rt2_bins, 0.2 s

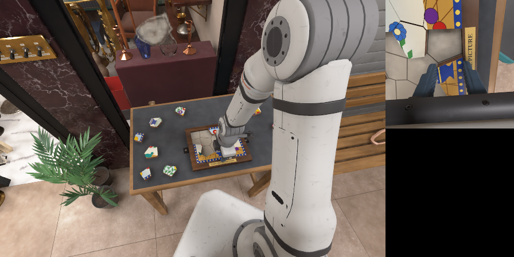R 338 215 36, 0 0 -100, -80 -60 0, 39. Base. Head 26 57. Camera -13 181 739, 49 24 -84, 44 -90 0

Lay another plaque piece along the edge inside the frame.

0 128 128 128 128 128 128 175 128 128 128 128 128
